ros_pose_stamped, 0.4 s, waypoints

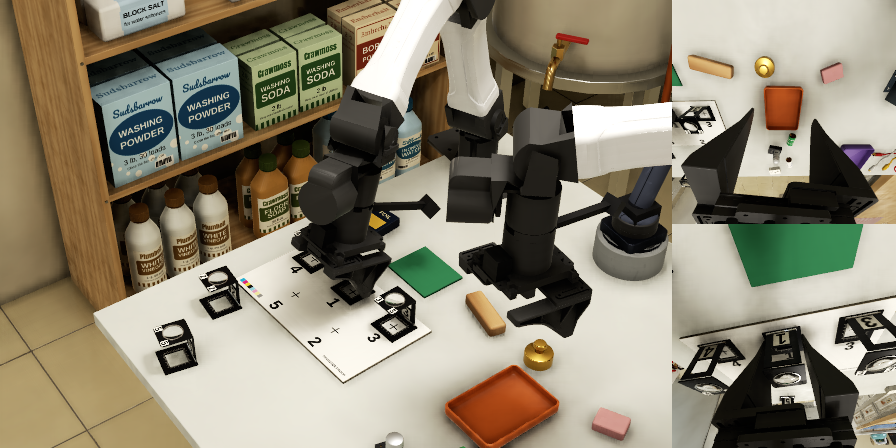R 376 -124 19, 24 4 -97, -17 99 0, 44. L 261 143 136, 3 4 -100, 3 100 4, 75. Camera 929 887 1057, -36 -69 -63, -88 47 -1
right_pose: {position: {x: 0.3758, y: -0.1239, z: 0.0190}, orientation: {x: -0.083, y: 0.989, z: 0.008, w: 0.124}}
right_gripper: {position: 0.0440}
left_pose: {position: {x: 0.2609, y: 0.1430, z: 0.1363}, orientation: {x: 0.016, y: 1.000, z: 0.018, w: 0.015}}
left_gripper: {position: 0.0750}

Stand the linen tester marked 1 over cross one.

right_pose: {position: {x: 0.3760, y: -0.1238, z: 0.0174}, orientation: {x: -0.083, y: 0.989, z: 0.009, w: 0.125}}
right_gripper: {position: 0.0660}
